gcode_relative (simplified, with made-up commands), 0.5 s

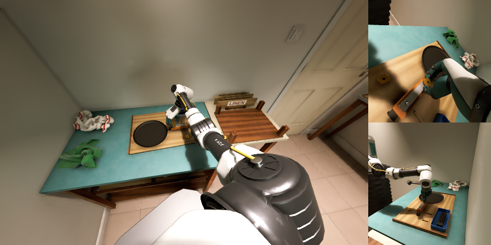R 534 -343 875, 0 0 -100, 8 100 0, 18, tips 15 28 124, 23 61 125, 6 60 124, -10 40 60, -21 40 54. Base. Head -38 47. Camera 62 -54 1493, 53 -42 -74, -62 -79 1

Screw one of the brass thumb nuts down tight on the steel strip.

G91 G1 X-0.9 Y0.5 Z-1.0 A0.0 B0.0 C0.0 S2.6
M100 (thumb) 0.7 5.3 -2.2
M100 (index) -0.1 -1.8 -0.7
M100 (middle) -0.8 -1.5 -0.1
M100 (ring) -0.8 1.8 -2.0
M100 (little) -1.0 2.0 -3.2
